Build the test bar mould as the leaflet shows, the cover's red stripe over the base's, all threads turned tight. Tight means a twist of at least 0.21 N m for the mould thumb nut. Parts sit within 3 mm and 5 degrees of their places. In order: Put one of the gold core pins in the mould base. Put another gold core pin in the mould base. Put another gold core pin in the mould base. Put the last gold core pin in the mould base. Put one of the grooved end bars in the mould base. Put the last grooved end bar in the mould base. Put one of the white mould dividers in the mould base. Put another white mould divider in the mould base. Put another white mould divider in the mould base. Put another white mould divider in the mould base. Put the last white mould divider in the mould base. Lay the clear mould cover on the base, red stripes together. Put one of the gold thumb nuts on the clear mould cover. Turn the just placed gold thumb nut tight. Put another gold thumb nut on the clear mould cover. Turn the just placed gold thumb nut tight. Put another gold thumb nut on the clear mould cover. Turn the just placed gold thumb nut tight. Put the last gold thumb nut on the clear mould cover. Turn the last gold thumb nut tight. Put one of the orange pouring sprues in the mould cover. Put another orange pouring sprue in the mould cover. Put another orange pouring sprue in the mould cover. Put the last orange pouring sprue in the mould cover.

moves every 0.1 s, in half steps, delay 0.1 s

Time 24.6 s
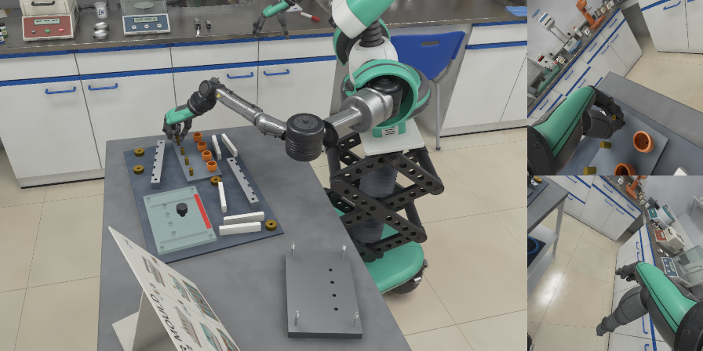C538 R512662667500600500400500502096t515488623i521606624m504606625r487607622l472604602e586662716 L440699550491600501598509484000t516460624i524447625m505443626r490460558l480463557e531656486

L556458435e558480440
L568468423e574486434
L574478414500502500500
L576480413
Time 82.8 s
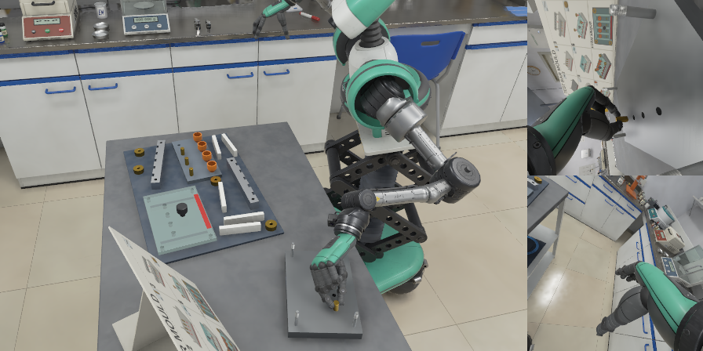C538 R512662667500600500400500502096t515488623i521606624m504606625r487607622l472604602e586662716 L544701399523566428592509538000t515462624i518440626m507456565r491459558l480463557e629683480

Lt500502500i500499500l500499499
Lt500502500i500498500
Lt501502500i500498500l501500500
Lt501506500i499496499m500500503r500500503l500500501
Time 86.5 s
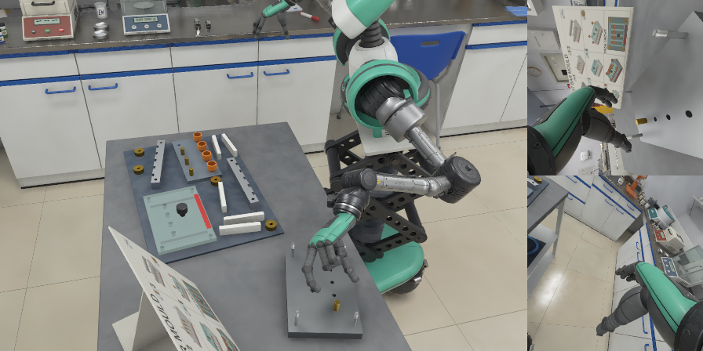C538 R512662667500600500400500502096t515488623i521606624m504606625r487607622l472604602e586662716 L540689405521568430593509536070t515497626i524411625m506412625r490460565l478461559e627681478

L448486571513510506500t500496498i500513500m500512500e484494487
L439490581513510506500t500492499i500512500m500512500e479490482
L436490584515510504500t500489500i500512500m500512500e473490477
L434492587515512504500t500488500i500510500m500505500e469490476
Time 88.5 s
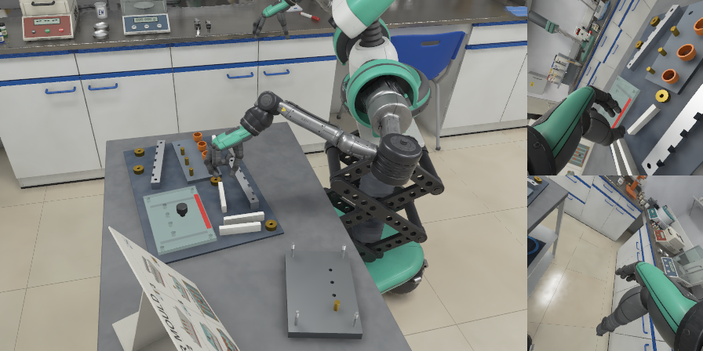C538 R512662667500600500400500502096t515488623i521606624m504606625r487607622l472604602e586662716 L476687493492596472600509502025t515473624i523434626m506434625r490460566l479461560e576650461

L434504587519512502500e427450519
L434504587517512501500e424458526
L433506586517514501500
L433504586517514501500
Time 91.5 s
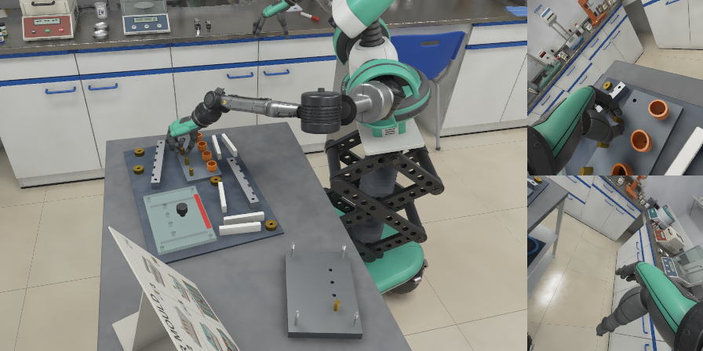C538 R512662667500600500400500502096t515488623i521606624m504606625r487607622l472604602e586662716 L445703538491600501598509484012t515467625i523440626m506439626r490460566l479461560e538636482

Lt500495500i500507500m500506500
Lt500495500i500507500m500506500
Lt500496499i500504499m500502499
Lt501488496i498506497m500505497r500500498l500499498
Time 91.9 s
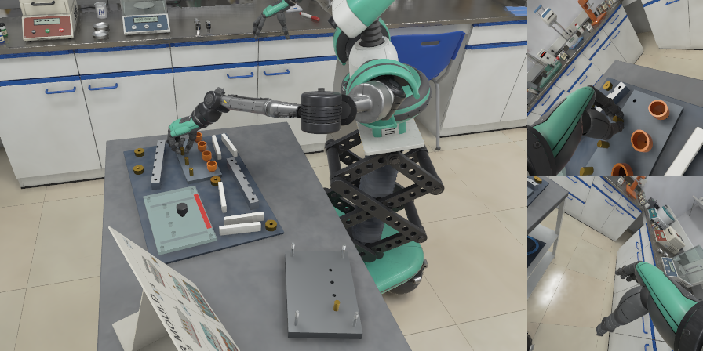C538 R512662667500600500400500502096t515488623i521606624m504606625r487607622l472604602e586662716 L444703538491600501598509484004t515464625i524446627m506444627r490460566l479461560e538636482

Lt502480492i498507496m499508495r500500497l501500497
Li499504497r500500497l501500497
Lt502486494i499503497m500507496r500500497l501500497
Li498504498r500500497
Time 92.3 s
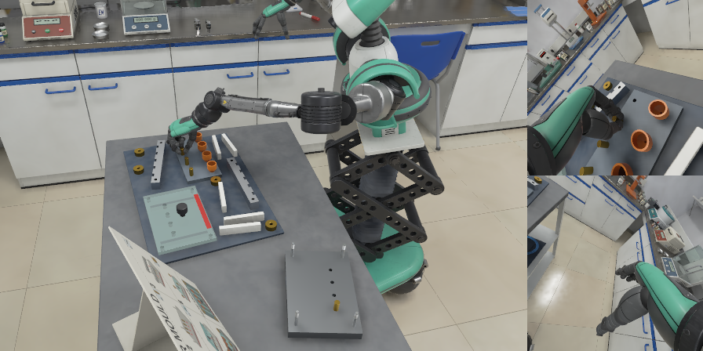C538 R512662667500600500400500502096t515488623i521606624m504606625r487607622l472604602e586662716 L445703538491600501598509484000t515461624i524448625m505443626r490460563l479461557e538636482

Lt501489496m500509495r500500497l500500498
Lt501488496i498506498r500500497l500500498
Ll501501501
Lm500507497
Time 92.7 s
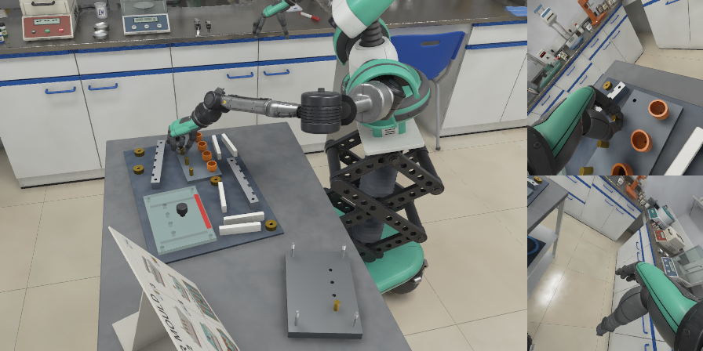C538 R512662667500600500400500502096t515488623i521606624m504606625r487607622l472604602e586662716 L445703538491600501598509484001t515461624i523448625m506443625r491460560l479461554e538636482

hold
Ll501501502
hold
hold
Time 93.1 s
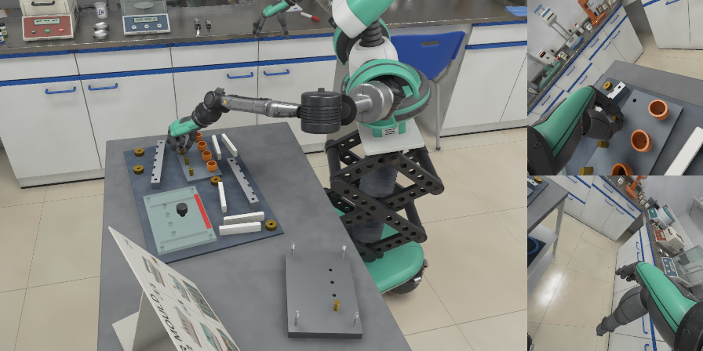C538 R512662667500600500400500502096t515488623i521606624m504606625r487607622l472604602e586662716 L445703538491600501598509484001t515461624i523448625m506443626r491460559l480462556e538636482

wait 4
L500480500
L503462497
L520452478
L543458455499500502500
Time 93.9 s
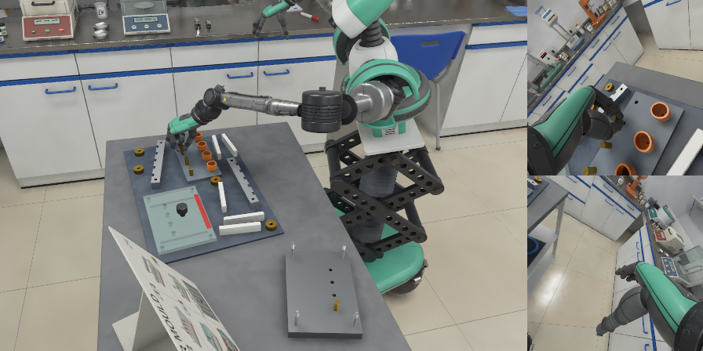C538 R512662667500600500400500502096t515488623i521606624m504606625r487607622l472604602e586662716 L445700538491600501598509484001t515461624i523448625m506442626r491460559l480462556e539635482

L561464435499502502500
L572472424
L577480418498502499500
L579484416498504499500
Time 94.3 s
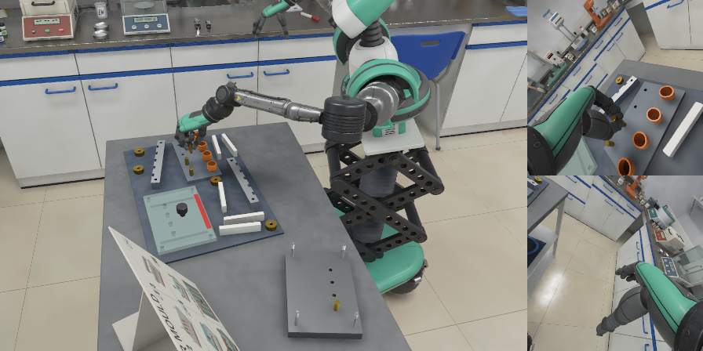C538 R512662667500600500400500502096t515488623i521606624m504606625r487607622l472604602e586662716 L455692526490599501598510483001t515461624i523448625m506442626r491460559l480462556e552636471

L579488416498504499500
L581490417
L581492417498502499500
L579492416
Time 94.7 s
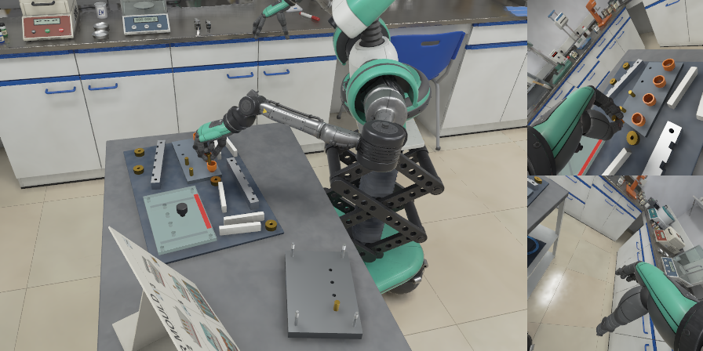C538 R512662667500600500400500502096t515488623i521606624m504606625r487607622l472604602e586662716 L472689507489599500598511481001t515461624i523448625m506442626r491460559l480462556e578652460

L579494416498504499500e596582500
L579496416498504499500
L579498416
L579496416497502501500
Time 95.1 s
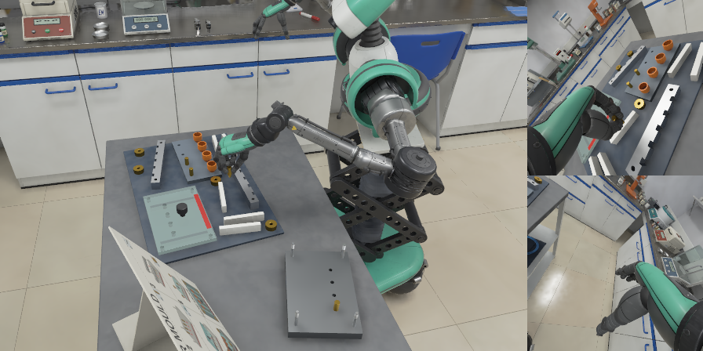C538 R512662667500600500400500502096t515488623i521606624m504606625r487607622l472604602e586662716 L488688490488599499597512479001t515461624i523448625m506442626r491460559l480462556e597668462

L579498416
L580498415498504499500e563548531
L578498414498504499500e555538530
L580500415e548532529
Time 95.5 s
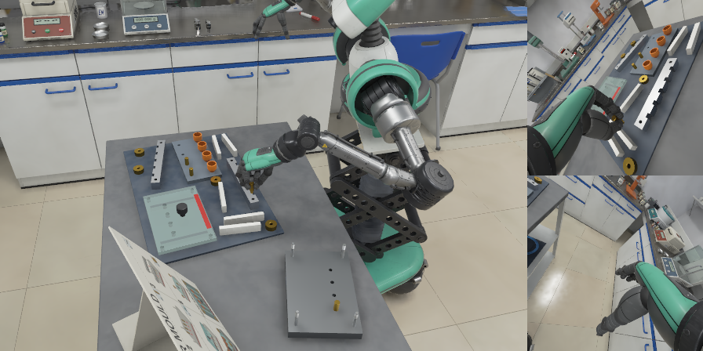C538 R512662667500600500400500502096t515488623i521606624m504606625r487607622l472604602e586662716 L503687473487599499596513477001t515461624i523448625m506442626r491460559l480462556e610679468

L579502416498502499500
L579502416
L578504414498502499500
L578504414500502500500
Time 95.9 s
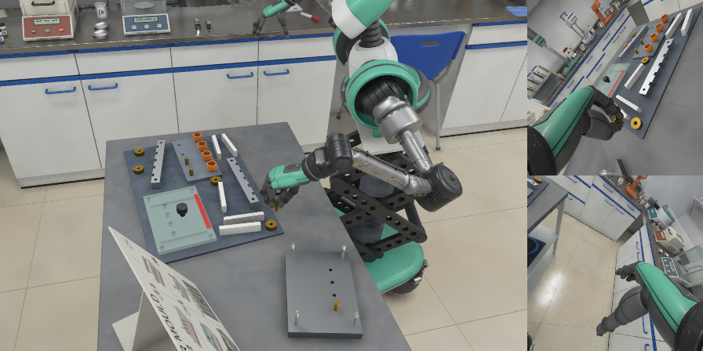C538 R512662667500600500400500502096t515488623i521606624m504606625r487607622l472604602e586662716 L518688456486599498596513476001t515461624i523448625m506442626r491460559l480462556e617685473

L577506416499504502500
L579508416e517502512
L577512418497502501500e515496506
L575516421498502499500
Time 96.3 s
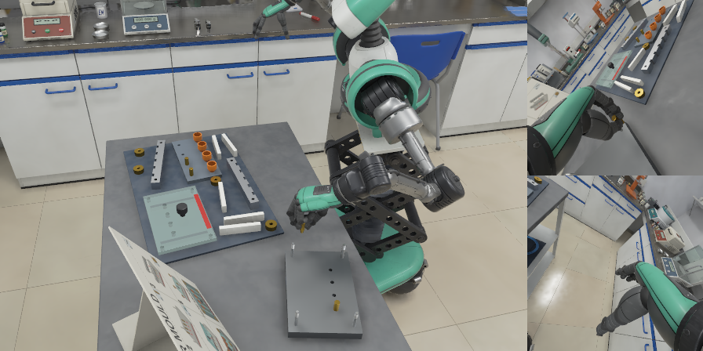C538 R512662667500600500400500502096t515488623i521606624m504606625r487607622l472604602e586662716 L534689439484599498595515474001t515461624i523448625m506442626r491460559l480462556e620686476

L563522434498502499500
L548524449
L529528469
L513528484498500499500
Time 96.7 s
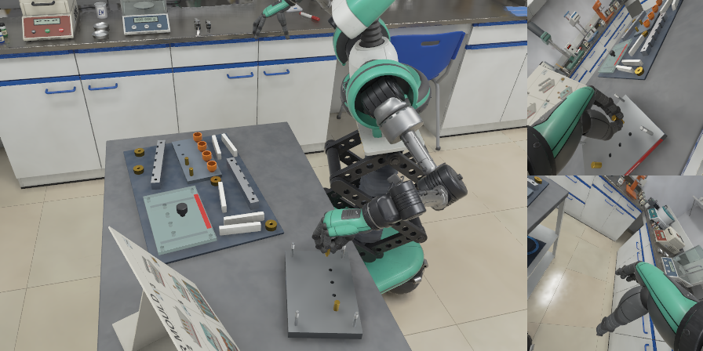C538 R512662667500600500400500502096t515488623i521606624m504606625r487607622l472604602e586662716 L545694427484599498595515472001t515461624i523448625m506442626r491460559l480462556e621686476

L504520495
L501508498
hold
hold
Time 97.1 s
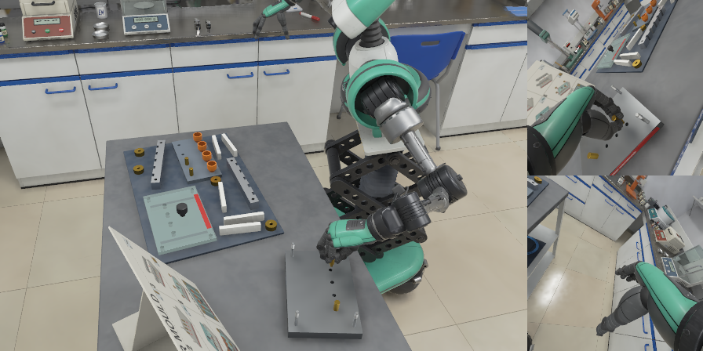C538 R512662667500600500400500502096t515488623i521606624m504606625r487607622l472604602e586662716 L546697425484599497595515472001t515461624i523448625m506442626r491460559l480462556e621687477

L500510500503500499500
L500518500
L501518498
L501510498
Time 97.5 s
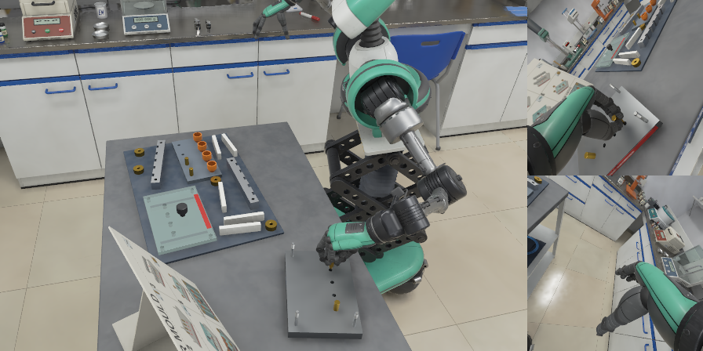C538 R512662667500600500400500502096t515488623i521606624m504606625r487607622l472604602e586662716 L546700425485599498595514472001t515461624i523448625m506442626r491460559l480462556e621688477

L500508500
L500508500
hold
hold
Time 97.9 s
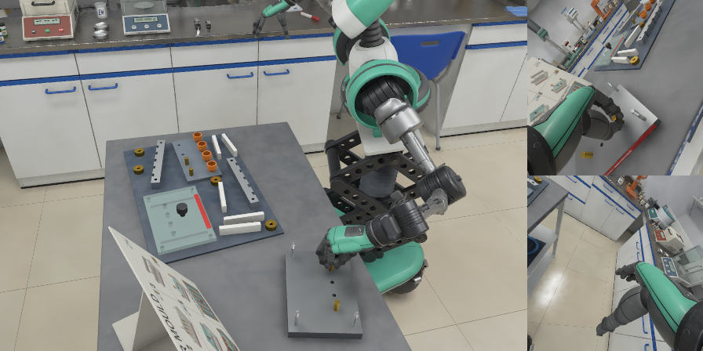C538 R512662667500600500400500502096t515488623i521606624m504606625r487607622l472604602e586662716 L546701425485599498595514472001t515461624i523448625m506442626r491460559l480462556e621688478

hold
L500502500
L500506500
L500508500
hold
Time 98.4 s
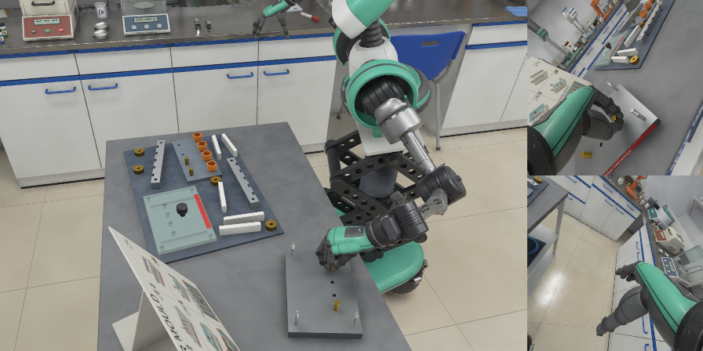C538 R512662667500600500400500502096t515488623i521606624m504606625r487607622l472604602e586662716 L546702425484599498595514472001t515461624i523448625m506442626r491460559l480462556e621688478

L500502500
hold
hold
L500500500502500501500t501494498i499503499m500504498l500501501
Lt500499500i500501500m500501500l500500501
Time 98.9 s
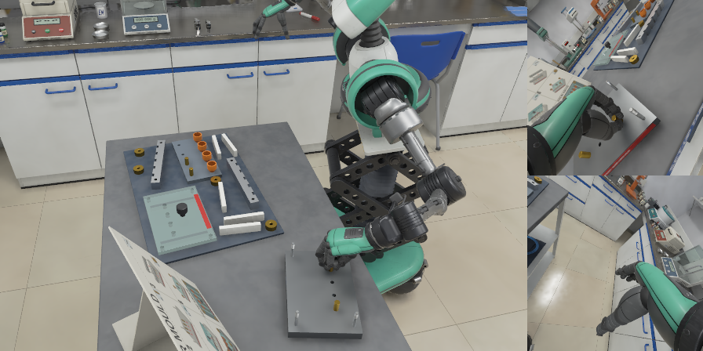C538 R512662667500600500400500502096t515488623i521606624m504606625r487607622l472604602e586662716 L546703425484599499595515472001t515461624i523447625m506442626r491460559l480463557e621689478

Lt500501500i500499500m500499500l500499500
Lt500502500i500498500m500499500l500499499
Lt500502500i500497500m500498500
Lt500503500i500497500m500498500l501500500
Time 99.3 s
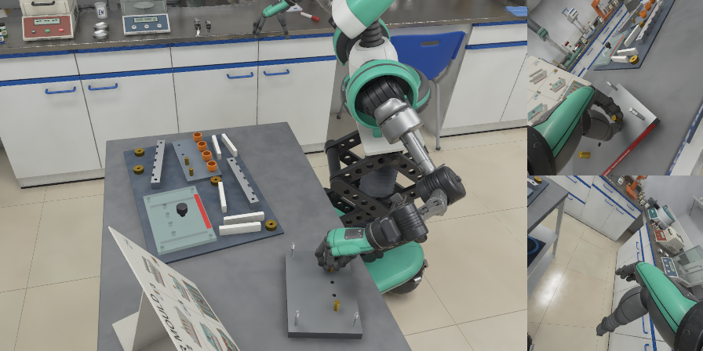C538 R512662667500600500400500502096t515488623i521606624m504606625r487607622l472604602e586662716 L546703425484599499595515472006t515464624i524445625m506440626r491460559l479462556e621689478

Lt500508500i500487500m500492499r500500502l500500502
Lt500507500i500489500m500494499r500500504
Li500493500m500497499r500501503
Li500499500r500500502l500499501
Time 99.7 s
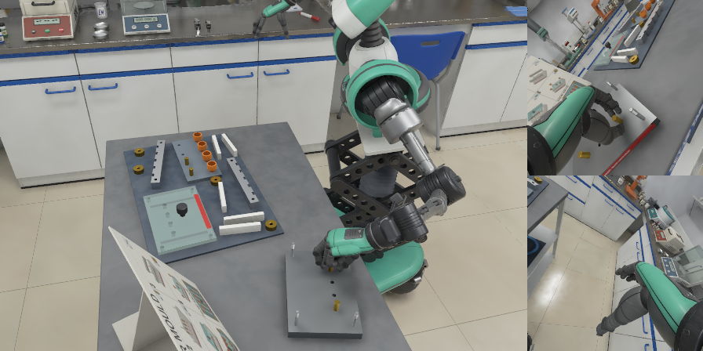C538 R512662667500600500400500502096t515488623i521606624m504606625r487607622l472604602e586662716 L546703425484599499595515472022t515471624i524434625m506434625r491461562l479462558e621689478

Lm500501500r500500502
Ll500499501
Lr500500502
hold
Lr499500502
L500498500t500502500i500499500m500499500r499499501
L500488500
L500474500
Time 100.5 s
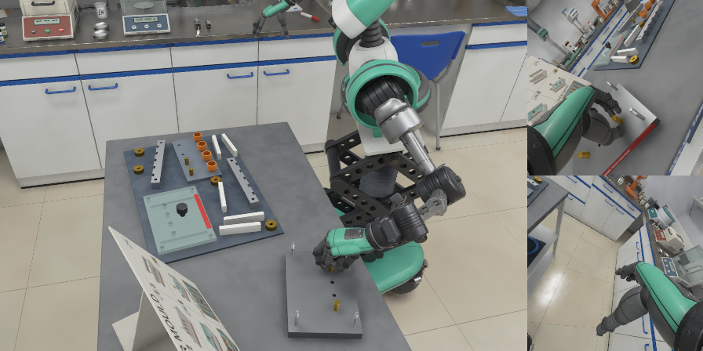C538 R512662667500600500400500502096t515488623i521606624m504606625r487607622l472604602e586662716 L546703425484599499595515472023t515472624i524434625m506434625r490460566l478461559e621689478

L498460504
L492452509
L470458530e499486491
L447468553501498498500
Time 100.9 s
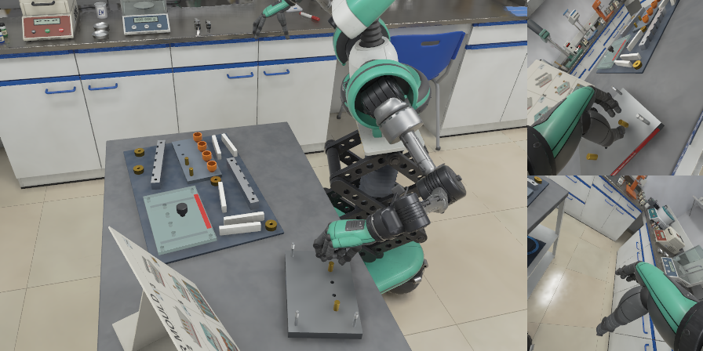C538 R512662667500600500400500502096t515488623i521606624m504606625r487607622l472604602e586662716 L545695426484599499595515473025t515473624i524434625m506434625r490460566l478461559e620686476

L431478570
L425482574501496498500
L424488576
L423490578
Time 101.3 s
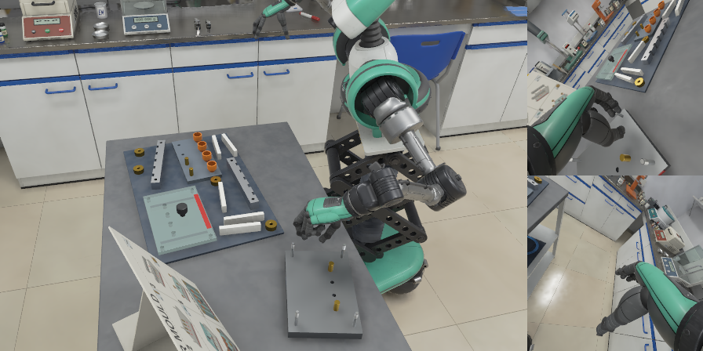C538 R512662667500600500400500502096t515488623i521606624m504606625r487607622l472604602e586662716 L531690440486599499596513475025t515473624i524434625m506434625r490460566l478461559e619686475

L423492578502498501500
L421492577503498499500
L421494577501496498500e473474476
L421496577e470470474
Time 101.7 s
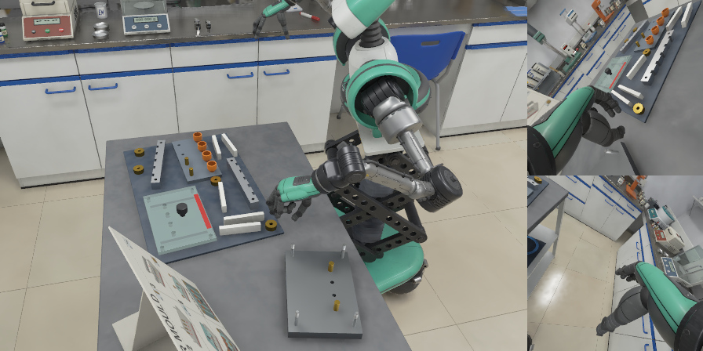C538 R512662667500600500400500502096t515488623i521606624m504606625r487607622l472604602e586662716 L516689456487599500596512476025t515473624i524434625m506434625r490460566l478461559e614683471

L423496578500498500500e466466472
L424496576502498501500
L424498576503498499500
L421498577503498499500
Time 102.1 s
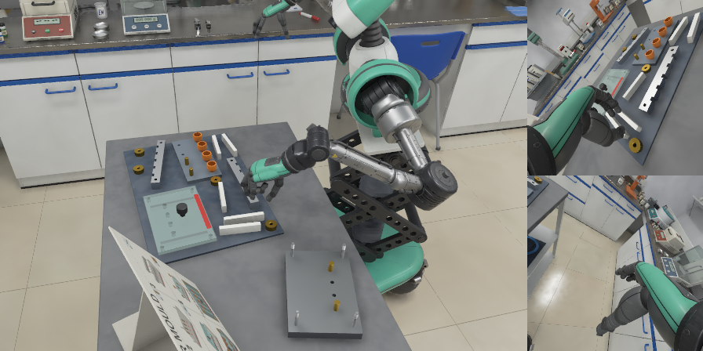C538 R513662667500600500400500502096t515488623i521606624m504606625r487607622l472604602e586662716 L501688472488599500597511478025t515473624i524434625m506434625r490460566l478461559e605675465

L421498577500496500500
L421500577500496500500
L421500577
L422500575502498501500
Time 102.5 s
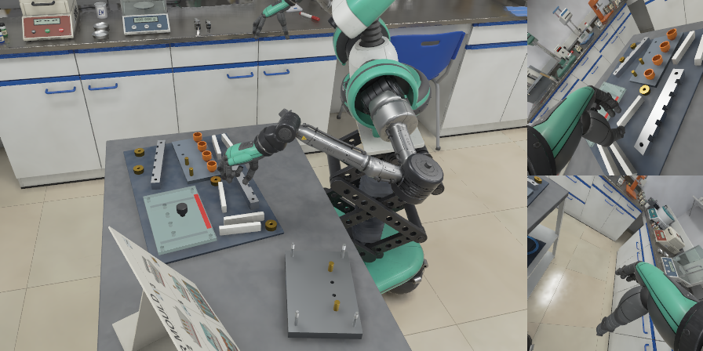C538 R512662667500600500400500502096t515488623i521606624m504606625r487607622l472604602e586662716 L485689488490599500597510480025t515473624i524433625m506434625r490460566l478461559e590663460

L422502575502496501500
L422504575
L421504577500498500500
L421506577500498500500e400432529
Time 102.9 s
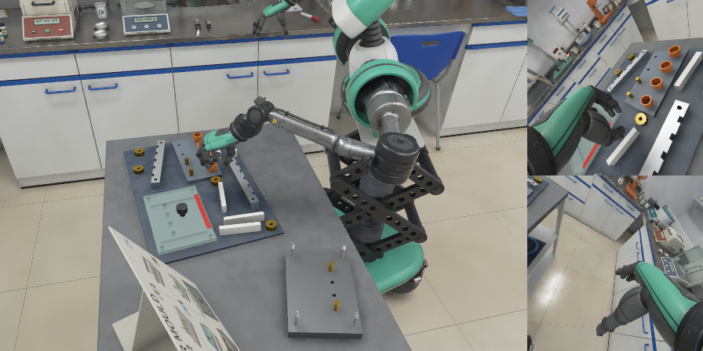C538 R512662667500600500400500502096t515488623i521606624m504606625r487607622l472604602e586662716 L470689504491600500598509481025t515473624i524433625m506434625r490460566l478461559e572646462

L422508575502496501500
L425512572
L435512561502498501500
L448516550500498500500
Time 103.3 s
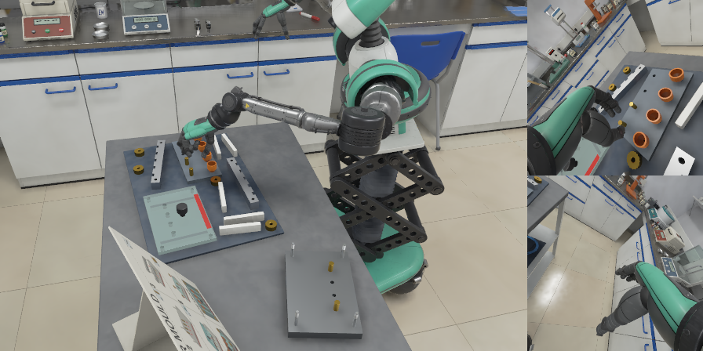C538 R512662667500600500400500502096t515488623i521606624m504606625r487607622l472604602e586662716 L457691518491600501598509483025t515473624i524433625m506434625r490460566l478461559e557638468

L468520530
L483524514
L495518502
hold
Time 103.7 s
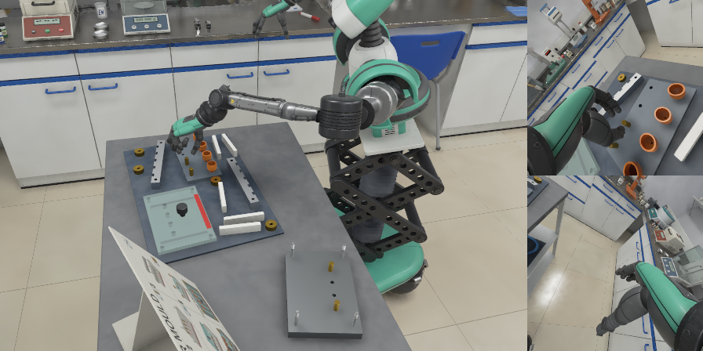C538 R512662667500600500400500502096t515488623i521606624m504606625r487607622l472604602e586662716 L450696525492600501598508484025t515473624i524433625m506434625r490460566l478461559e548635475

hold
hold
L500512500
L502526501
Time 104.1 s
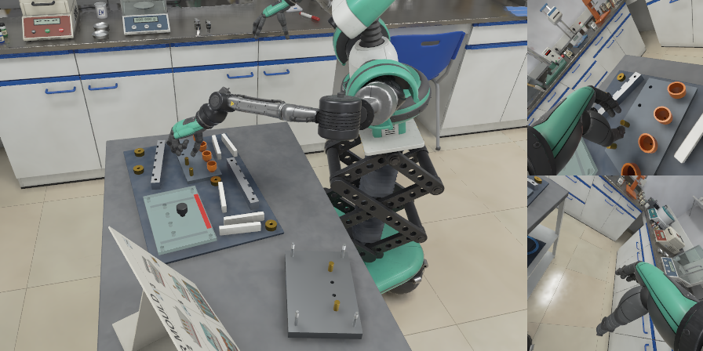C538 R512662667500600500400500502096t515488623i521606624m504606625r487607622l472604602e586662716 L449697526491600501598509484025t515473624i524433625m506434625r490460566l478461559e548635475

L502532501
L500526500
L500518500
L500512500
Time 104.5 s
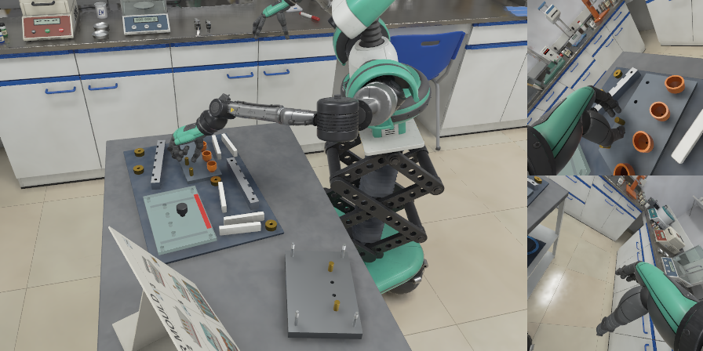C538 R512662667500600500400500502096t515488623i521606624m504606625r487607622l472604602e586662716 L449703525492600501598508484025t515473624i524433625m506434625r490460566l478461559e547636475

hold
L500502500
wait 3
Lt500498500i500503500m500503500
Lt500496500i500505500m500505500
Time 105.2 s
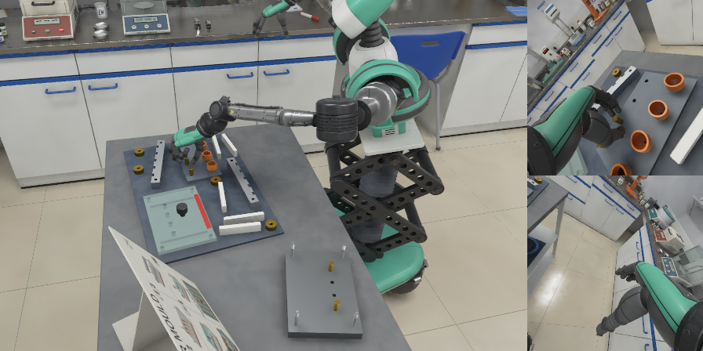C538 R512662667500600500400500502096t515488623i521606624m504606625r487607622l472604602e586662716 L449704526491600501598509484025t515473624i524434625m506434625r490460566l478461559e546637475

Li500505500m500505500
Lt500496500i500505500m500505500
Lt500497500i500505500m500505500
Lt500497500i500505500m500505500
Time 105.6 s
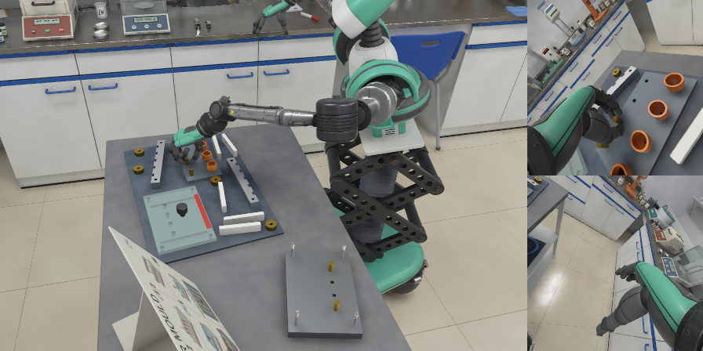C538 R512662667500600500400500502096t515488623i521606624m504606625r487607622l472604602e586662716 L449704526491600501598509484015t515469624i524439626m506439625r490460566l478461559e546637475

Lt500497500i500506500m500505500
Lt500496500i500506500m500505500
Li500506500m500503500
Lt500496499i499502499m500502499
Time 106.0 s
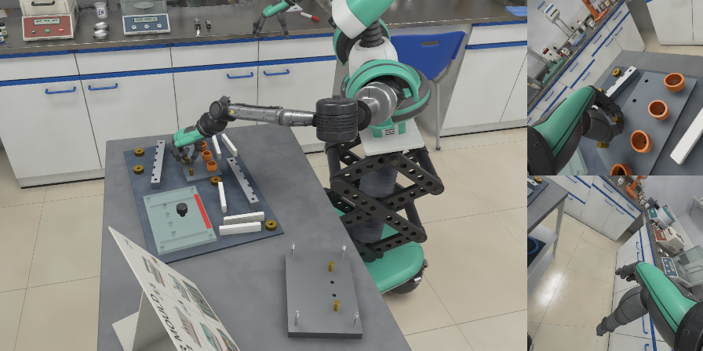C538 R512662667500600500400500502096t515488623i521606624m504606625r487607622l472604602e586662716 L449704526491600501598509484006t515466624i524446626m506445626r490460566l478461559e546637475

Lt501489496i498505497m500505496r500500498l501500498
Lt502482493i498508495m499509494r500500497
Lt502487496i499505497m499506497r500500497l501499497
Lt501489496r500500497
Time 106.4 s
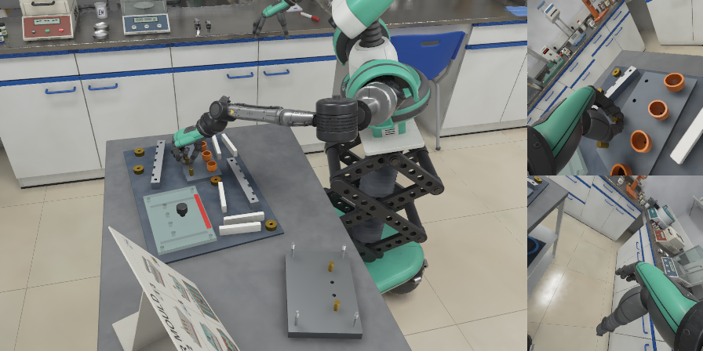C538 R512662667500600500400500502096t515488623i521606624m504606625r487607622l472604602e586662716 L449704526492600501598508484001t515464623i524449625m506445625r490460563l479461557e546637475

Lr500500497l501500498
Lt501489497i498506498m500508497r500500497l500500498
hold
Lr500499497l500500498
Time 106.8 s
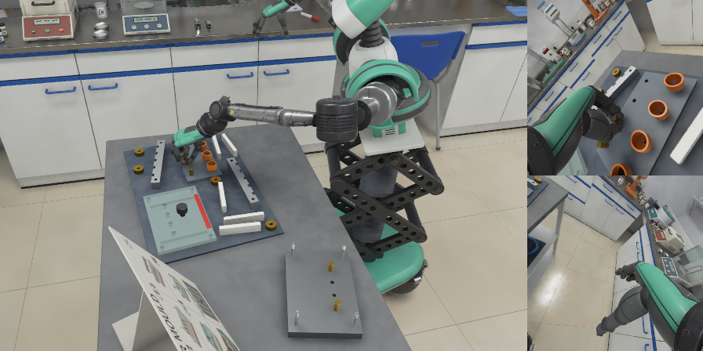C538 R512662667500600500400500502096t515488623i521606624m504606625r487607622l472604602e586662716 L449704526491600501598509484002t515463623i524448625m505445625r490460560l479460555e546637475

Lt501488496l501501501
hold
hold
Ll501501502
hold
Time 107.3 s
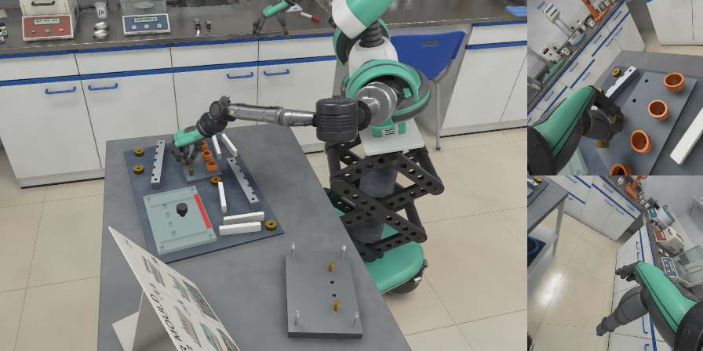C538 R512662667500600500400500502096t515488623i521606624m504606625r487607622l472604602e586662716 L449704526491600501598509484002t515464624i523448625m505446626r490459558l480462556e546637475

Ll502501501
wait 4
L500480500
L503462497
L516448483
L535450463
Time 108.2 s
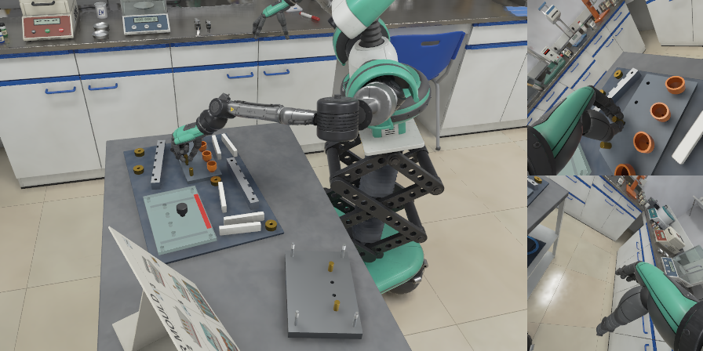C538 R512662667500600500400500502096t515488623i521606624m504606625r487607622l472604602e586662716 L450699525491600501598509484002t515464624i523448625m505446626r490459558l480462556e549635474

L553454442500498500500
L566464428500496500500
L572474422
L574480419499496497500
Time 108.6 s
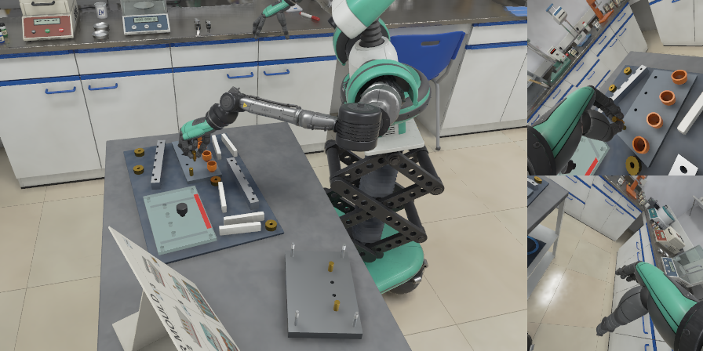C538 R512662667500600500400500502096t515488623i521606624m504606625r487607622l472604602e586662716 L460690513490600501599509486002t515464624i523448625m505446626r490459558l480462556e565641465

L574484419
L575488417499496497500
L577490418
L577492418499498497500e583576499
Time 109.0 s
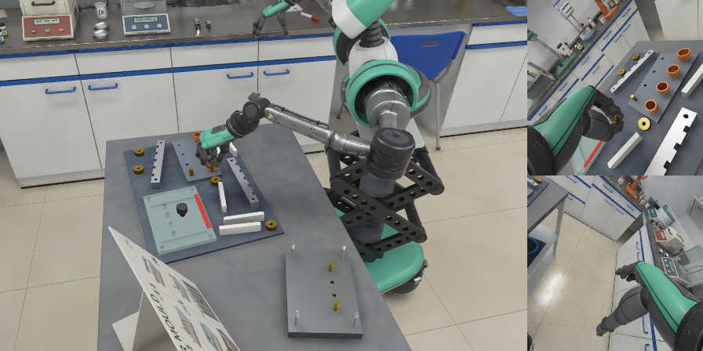C538 R512662667500600500400500502096t515488623i521606624m504606625r487607622l472604602e586662716 L475687496491600500599509488002t515464624i523448625m505446626r490459558l480462556e583657460

L577494418497498497500
L575496417497496497500
L575496417
L575498417499496497500
